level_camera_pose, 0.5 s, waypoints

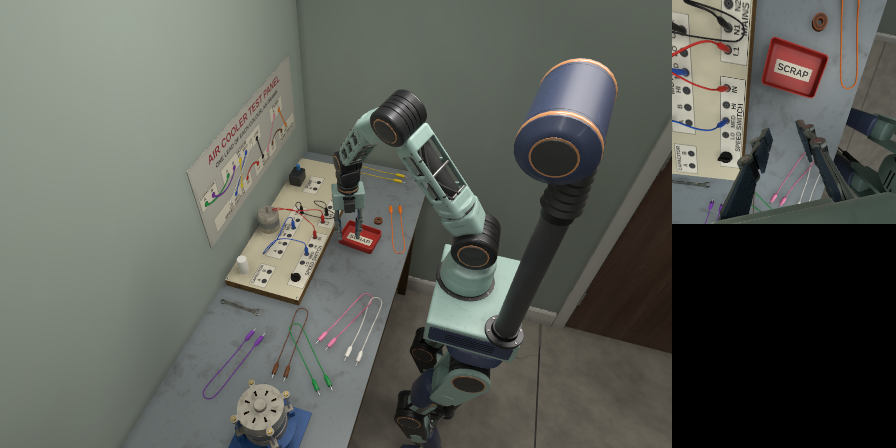R 19 1102 1024, 1 100 -5, 100 -1 10, 44. Base. Camera 1245, -1 72 69, 100 2 0
R505775506501600495600499510044 B500500500

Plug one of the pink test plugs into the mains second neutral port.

R494783464486588455595499470044
